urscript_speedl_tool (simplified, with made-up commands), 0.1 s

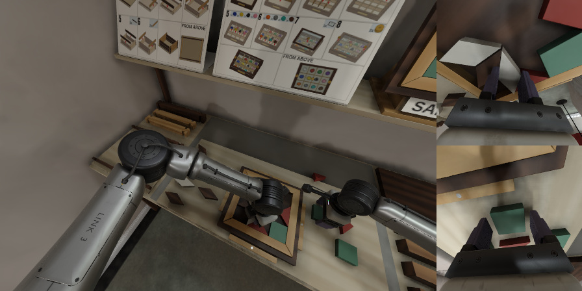R 388 578 145, 0 100 0, 42 0 91, 72. L 136 564 139, 0 100 0, 34 0 -94, 37. Base. Head 5 51. Camera 618, 0 78 63, 100 0 0

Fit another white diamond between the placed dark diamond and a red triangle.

right: speedl(in_tool([0.000, 0.000, 0.000, 0.00, 0.00, 0.00]), a=5)
right: rq_move(136)
left: speedl(in_tool([0.000, 0.000, 0.000, 0.00, 0.00, 0.00]), a=5)
left: rq_move(114)
set_base([0.000, 0.000, 0.00])
set_head([0.00, 0.00])
